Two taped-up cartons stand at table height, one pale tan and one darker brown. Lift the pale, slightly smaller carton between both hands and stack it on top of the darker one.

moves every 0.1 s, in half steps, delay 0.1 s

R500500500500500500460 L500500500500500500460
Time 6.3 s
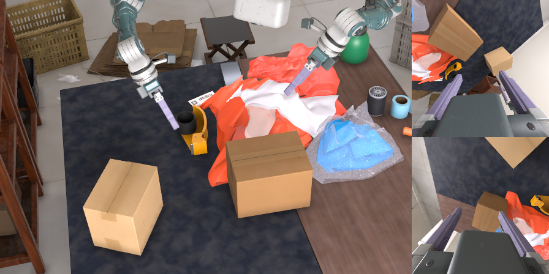C542 R458778577538591482472529592080e429718642 L541757582445583500455470416080e606723624

R487494499497496500460 L492498493494506500460
R469484499492490503460 L478494483487514502460
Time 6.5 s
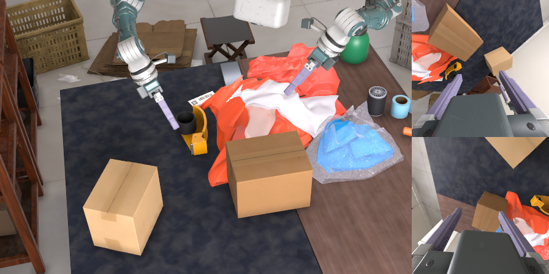C542 R458777577538591482471530591080e429718642 L540757581445583500454469417080e605723624

R446474498486482507500 L460490470479524503500
R429466496482476508460 L446486461470532503460
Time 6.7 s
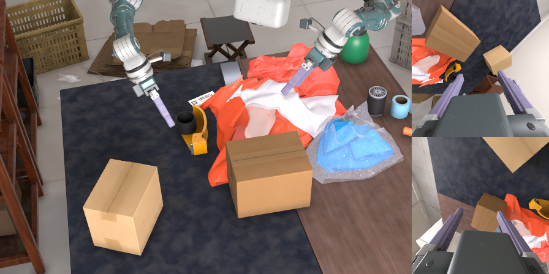C542 R453775577537591480466533588064e428716644 L536756579444583498448463423065e603723621

R412458495479470509460 L436482452462538504460
R402454494475468510460 L431480448456542504460
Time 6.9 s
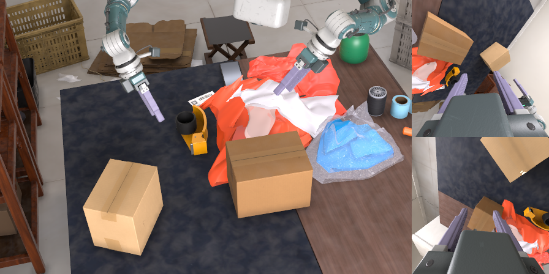C542 R444771576537590477456538581046e426712645 L530754574442581496439453436047e599723616

R395452493474466512460 L427480444455544503460
R395452496474464515463e494494495 L427480444453544502462
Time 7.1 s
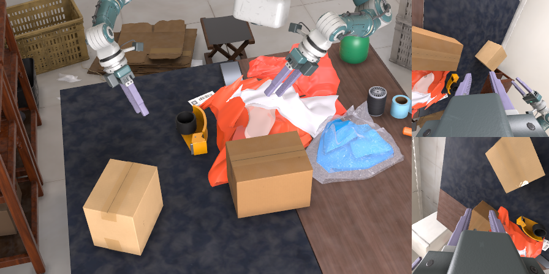C542 R433765576536589473445544572028e424710646 L522752568440580492431444454029e594722611

R398450496474464515500e492496485 L427478444453544502500
R398452496476466516500 L425478446453544502500
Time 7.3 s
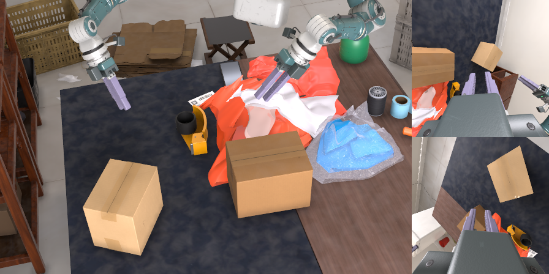C542 R422760575535588469435547560010e424710645 L515750563438578489426437476011e589721607

R396452494476466516500 L424478444453542499500
R396452494476466519500 L427480444452540498500
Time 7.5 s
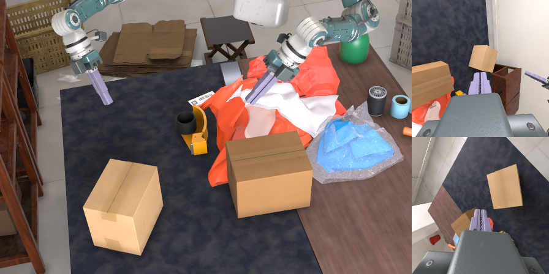C542 R412755575535587466426548547000e422707642 L507748557436576486424435498000e583718603

R399452494476468519500 L430480447452538498500
R406456495479472518500 L437482450456536496500
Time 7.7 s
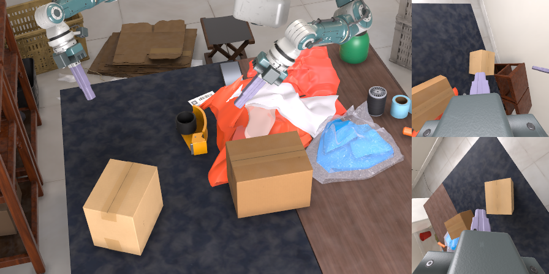C542 R401750575533586462418546534000e419704638 L499746552434573483425437520000e578716599

R419464496481474515500 L445484457461530496500
R433470498485478514500 L453484462467524498500
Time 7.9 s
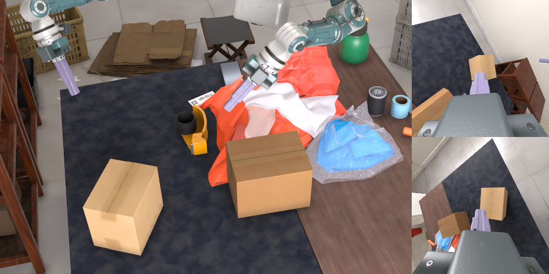C542 R393746574533585459413544522000e417700633 L493744547433572480427442537000e572713597

R449478498489484512500 L466490473474518499500
R462484498494490510500 L475492480481512497500
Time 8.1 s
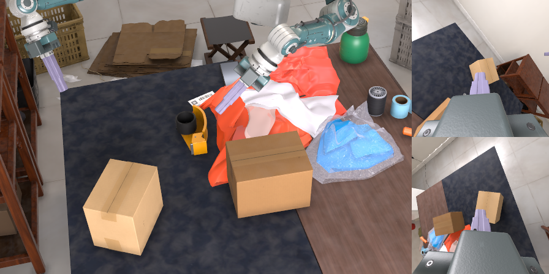C542 R387743574532584457410542515000e415696629 L489743544432570478430447547000e569711595

R477492499498494506500 L484496488489508498500
R490498499 L494498495
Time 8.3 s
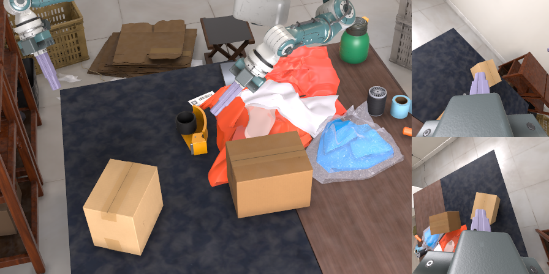C542 R384742574531585457409540512000e415694627 L487742543432570477431450552000e567710595

hold
R500500500500500500500
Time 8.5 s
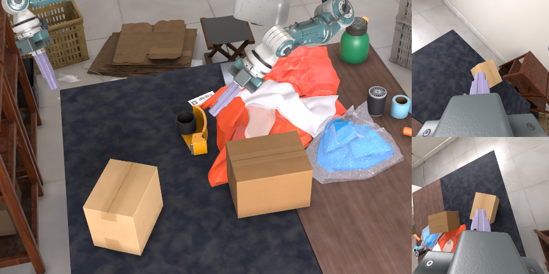C542 R384742574531585457409540512000e415694626 L487742543432569477431450553000e567710595

R500500500
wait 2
R500504500 L500504500
R500512500e500510503 L500512500e501510498
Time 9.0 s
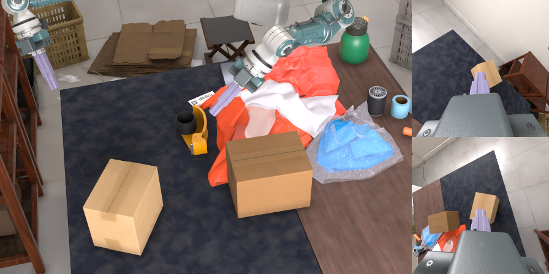C542 R384742574531585457409540512000e415694626 L487742543432569477431450552000e567710595

R500520500e500520503 L500520500e501520498
R500528500e500528503 L500528500e501528498
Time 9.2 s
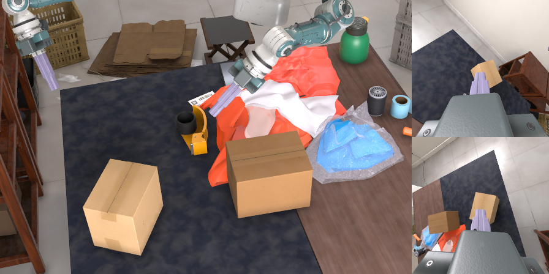C542 R384744574531585457409540512000e414696626 L487744543432569477431450552000e567712595

R500532500e500534500 L500532500e500534500
R500542500e500542500 L500540500e500542500
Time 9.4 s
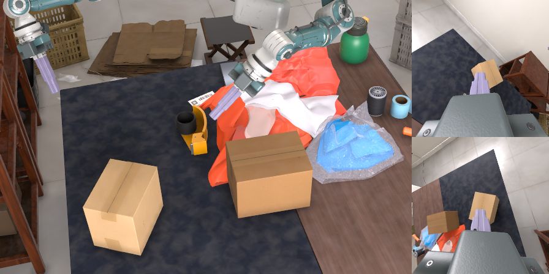C542 R384747574531585457409539512000e414699626 L487747543432569477431450552000e567715595

R500548500e500548500 L500548500e500548500
R500554500e500550500 L500554500e499550502
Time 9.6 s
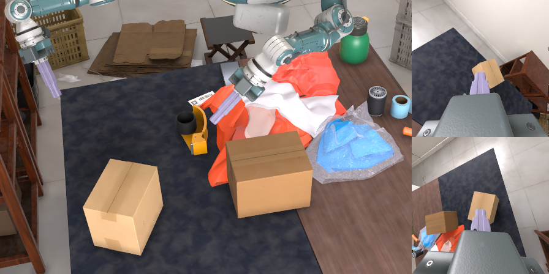C542 R384751574531585457409540512000e414704626 L487751543432569477431450552000e567720595

R500556500e501550498 L500556500e500550503
R500554500e501548498 L500554500e500548503
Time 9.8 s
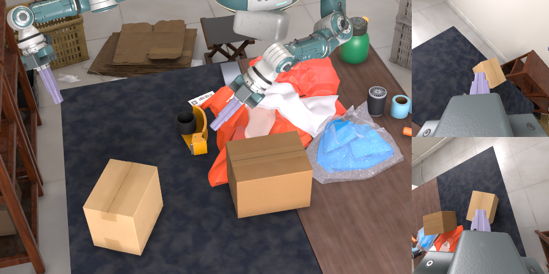C542 R384757574531585457409540512000e415709626 L487757543432569477431450552000e567725595

R500548500e500546500 L500548500e500546500
R500542500e500544500 L500544500e500544500
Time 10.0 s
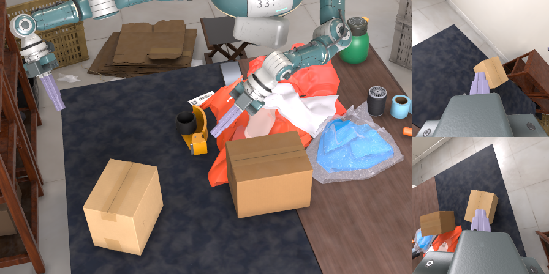C542 R384762574531585457409540512000e415714626 L487763543432569477431450553000e567730595

R500544500e500544500 L500544500e500546500
R500544500e500546500 L500544500e500546500
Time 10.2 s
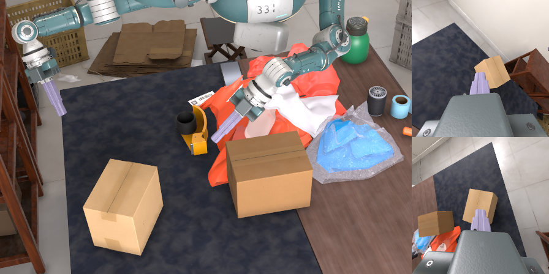C542 R384767574531585457409540512000e415719626 L487767543432569477431450552000e567735595

R499546502e500546500 L500546500e500546500
R500546500e500546500 L500546500e500546500
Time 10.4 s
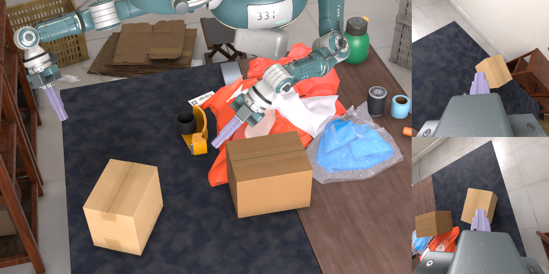C542 R384772574531585457409540512000e415723626 L487772543432569477431450552000e567739595

R500544500e500546500 L500544500e500546500
R500546500e500546500 L500546500e500546500
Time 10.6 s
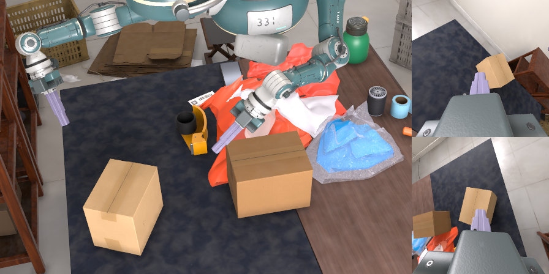C542 R384777574531585457409540512000e415728626 L487777543432569477431450552000e567744595

R500544500e500544500 L500544500e500544500
R500546500e500544500 L500546500e502544501
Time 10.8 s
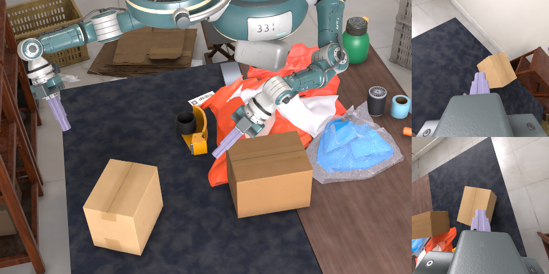C542 R384781574531585457409540512000e415733626 L487781543432569477431450552000e567749595

R500544500e500544500 L500544500e500544500
R500542500e500544500 L500542500e500544500
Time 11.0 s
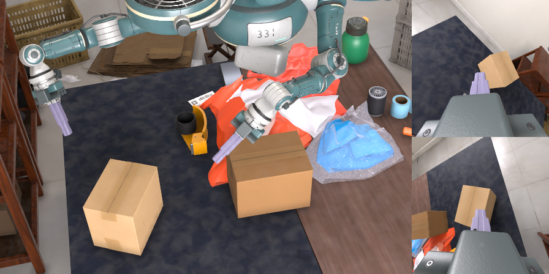C542 R384786574531585457409540512000e415737626 L487786543432569477431450553000e567753595

R500544500e500544500 L500544500e500544500
R500544500e500544500 L500544500e500544500
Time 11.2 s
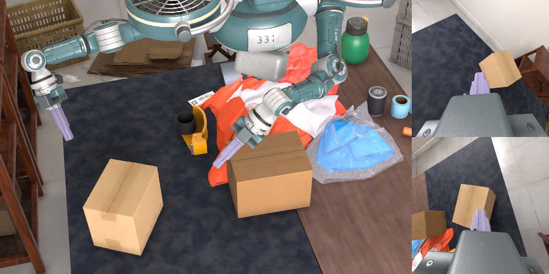C542 R384790574531585457409540512000e415742626 L487790543432569477431450552000e567758595

R500544500e500544500 L500546500e502544501
R500542500e500544500 L500542500e500544500
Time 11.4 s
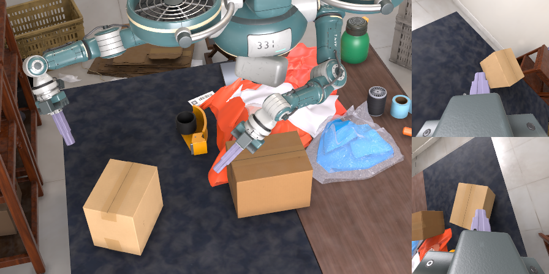C542 R384795574531585457409540512000e415746626 L487795543432569477431450552000e567762595

R500544500e500544500 L500542500e500544500
R500544500e500544500 L500544500e500544500
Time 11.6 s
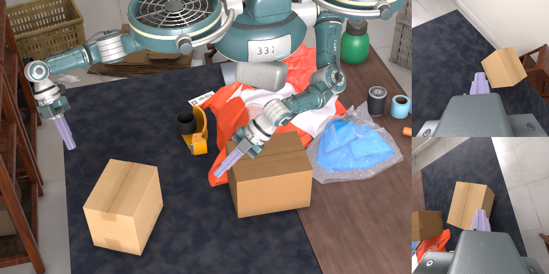C542 R384799574531585457409540512000e415751626 L487800543432569477431450552000e567767595

R500544500e500544500 L500544500e500544500
R500542500e500544500 L500544500e501544498
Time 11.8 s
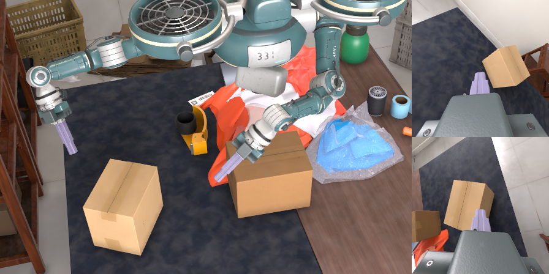C542 R384804574531585457409540512000e415756626 L487804543432569477431450552000e567772595

R500544500e500546500 L500544500e501546498
R500546500e500546500 L500546500e500546500
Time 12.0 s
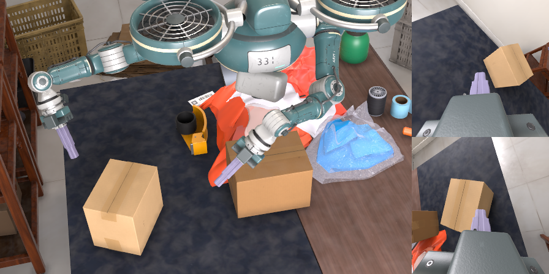C542 R384808574531585457409540512000e415760626 L487809543432569477431450552000e567776595

R500546500e500546500 L500546500e500546500
R500548500e500546500 L500548500e500546500
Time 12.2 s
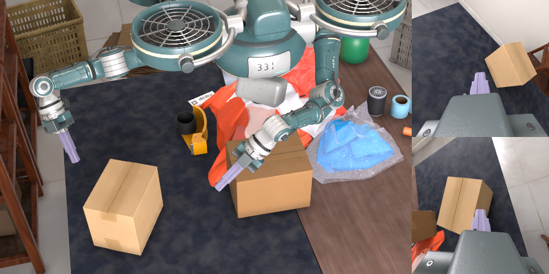C542 R384813574531585457409540512000e415765626 L487814543432569477431450552000e567781595

R500546500e500546500 L500546500e500546500
R500544500e500544500 L500544500e500546500
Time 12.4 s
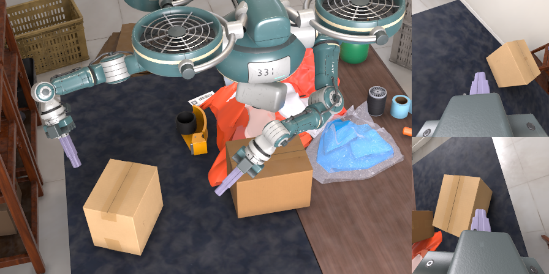C542 R384818574531585457409540512000e415770626 L487818543432569477431450552000e567786595

R500538500e499544502 L500538500e501544498
R498532499e499540502 L500532500e503540497
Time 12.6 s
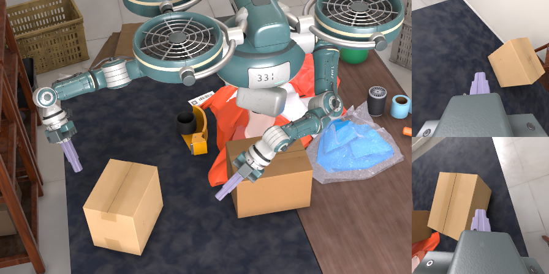C542 R384823574531585457409540512000e415774626 L487823543432569477431450552000e567790595

R498524499e500530500 L500524500e501530498
R500516500e500518500 L500516500e500518500
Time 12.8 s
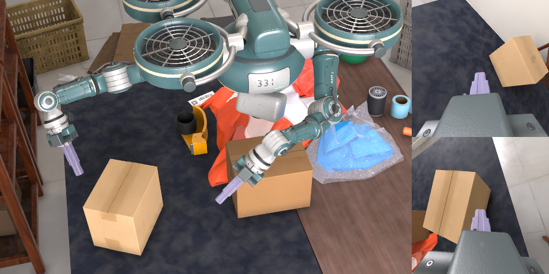C542 R384826574531585457409539512000e414778626 L487826543432570477431450552000e567794595

R500510500 L500508500
hold
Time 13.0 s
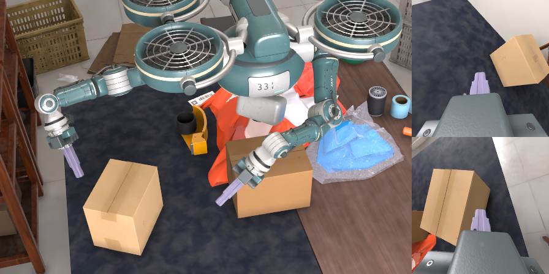C542 R384827574531585457409540512000e414779626 L487827543432569477431450552000e567795595

R500502500
hold
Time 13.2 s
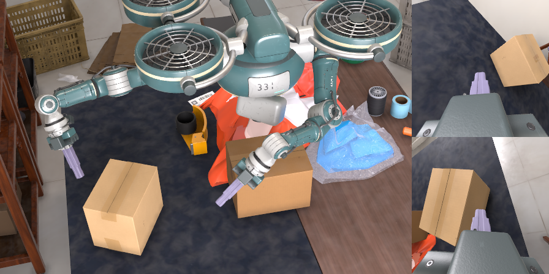C542 R384827574531585457409540512000e414779626 L487827543432569477431450552000e567795595

hold
R500504500
R502520501
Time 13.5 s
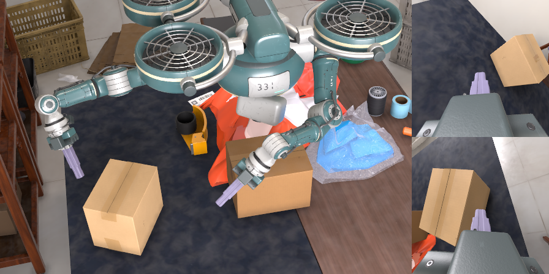C542 R384827574531585457409540512000e414779626 L487828543432569477431450552000e567795595

R506538500
R515550498
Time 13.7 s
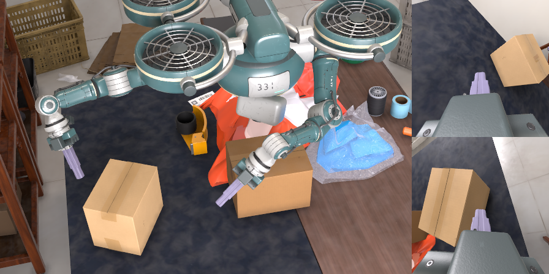C542 R384830574531585457409539512000e415780626 L487828543432569477431450552000e567795595

R525554495
R535544493
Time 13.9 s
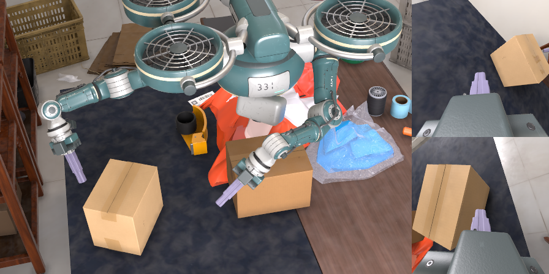C542 R386835574531585457409540512000e416784628 L487828543432569477431450552000e567795595

R540528490
R538514490
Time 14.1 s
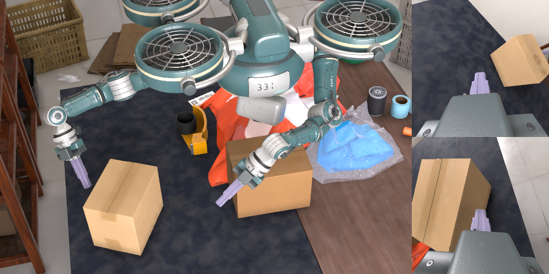C542 R390839573531585457409540512000e417788631 L487828543432570477431450552000e567795595

R532506491
R535502491
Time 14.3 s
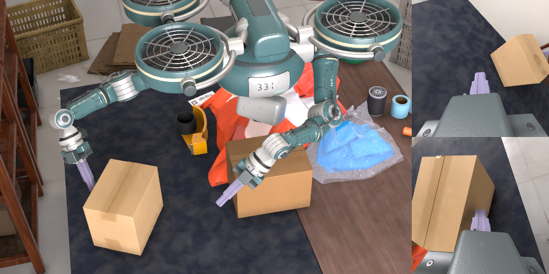C542 R394841572531585457409539512000e418789633 L487828543432570477431450552000e567795595

R542500489
R553502485
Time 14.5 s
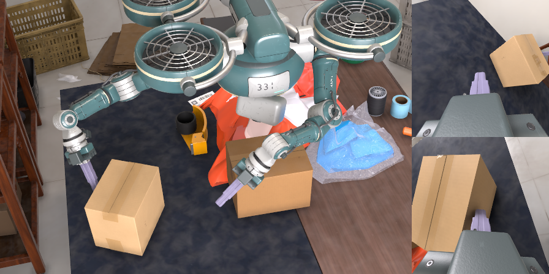C542 R397841571531585457409539512000e419791636 L487828543432569477431450552000e567795595

R560502483
R565502483
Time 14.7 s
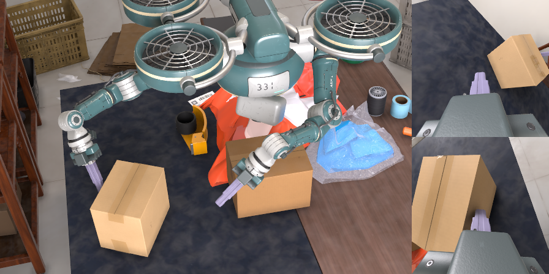C542 R402841569531585457409539512000e421793638 L487828543432569477431450552000e567795595

R565500483
R567502481e508510515
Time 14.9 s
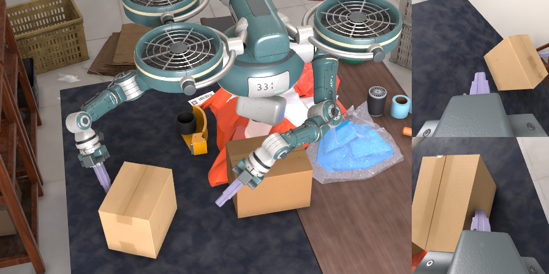C542 R409840567530585457409539512000e422794639 L487828543432569477431450552000e567795595

R567502478498500499500e506506511 L500504500
R567502481 L500520500
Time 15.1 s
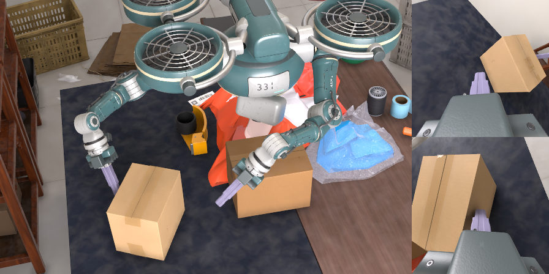C542 R415841565530585457409539512000e423795641 L487828543432569477431450552000e567795595

R567502481 L497538503
R564502481 L488552508
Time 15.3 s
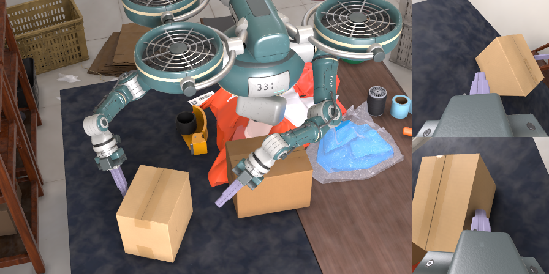C542 R422841563530585456409539512000e423796641 L487830543432569477431450552000e566796596

R567502481 L478556510
R563502483 L468544512
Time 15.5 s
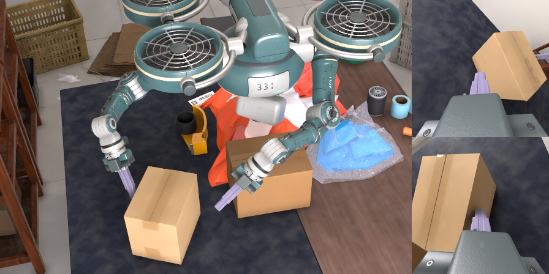C542 R428841561530585456409539512000e424797641 L485836544432569477431450552000e564798597

R554502486 L464528511
R540500487 L468512509
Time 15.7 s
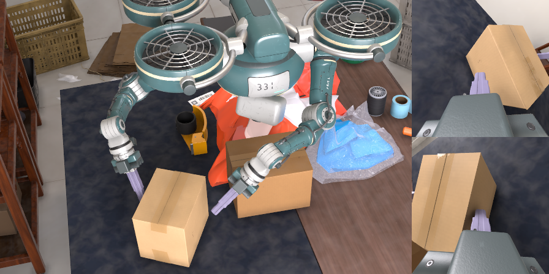C542 R434841560530585456409539512000e424797640 L481840545432569477431450552000e561799598

R529500491 L478506507
R518502495 L489500504
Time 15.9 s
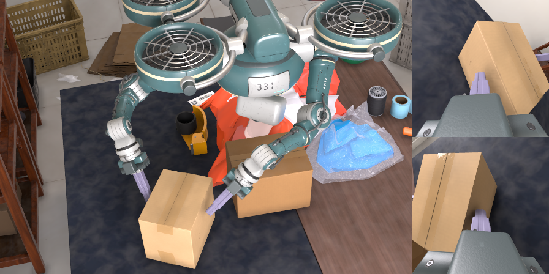C542 R437841559530585456409539513000e424797640 L478841546432569477431450552000e559799598

hold
hold
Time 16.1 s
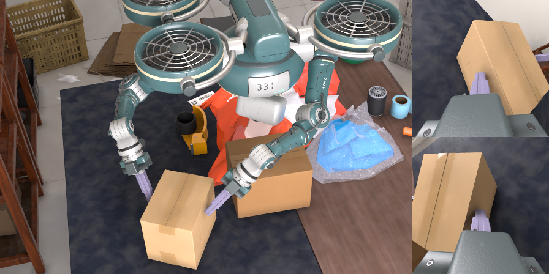C542 R438841558529585456408538513000e424797639 L478841546432570477431450552000e559798598

hold
R508500499
R508494499e498492499 L492492506e497494500
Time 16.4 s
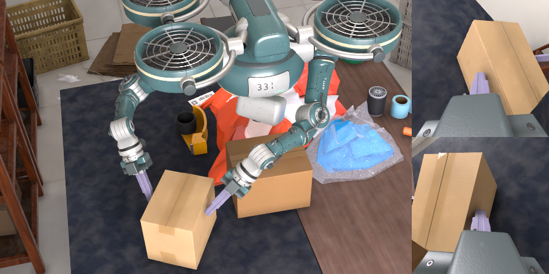C542 R438841558529585457408538513000e424797639 L478841546433570477431450552000e559798598

R507484498e498482499 L490482505e497484500
R505472497e500472497 L488470505e496472502
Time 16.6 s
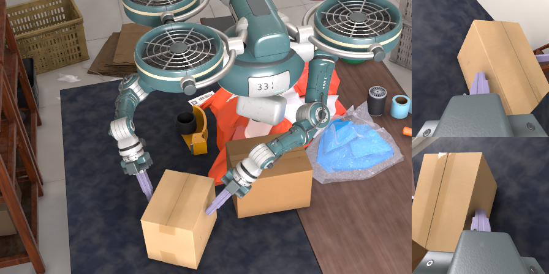C542 R438840559530585457409538513000e423796639 L479840546433571477430451552000e559797598

R504462495e501466498 L487458502e496464502
R507454495e501460498 L489450504e497460500
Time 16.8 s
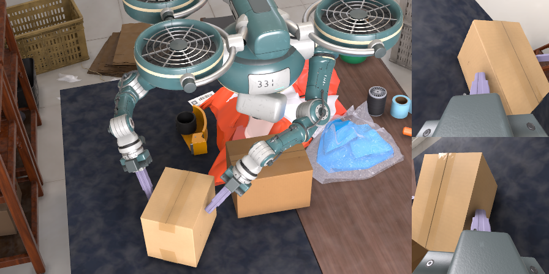C542 R438836559530585457408538513000e423792639 L479837546433571477430451552000e559794598

R505448497e500458497 L489444504e498456499
R505446497e498458499 L488442505e498456499
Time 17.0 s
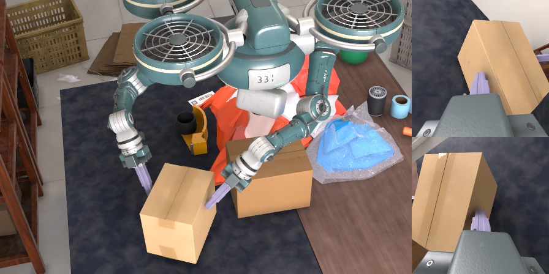C542 R438831559530585457408538513000e423788639 L479832546433571477430451552000e559789598

R505450497e501458498 L488446505e497458500
R505454497e501458498 L489450504e497458500
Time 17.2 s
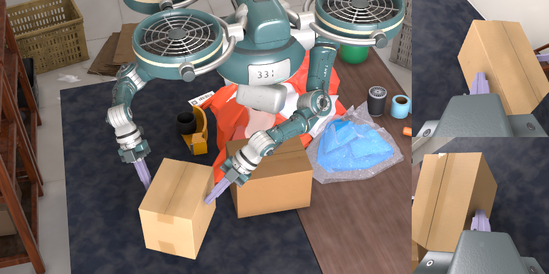C542 R438826559529585457408538513000e423783639 L479826546433571477430451552000e559785598

R505456497e501460498 L489452504e496458502
R505456497e501460498 L487452502e496458502
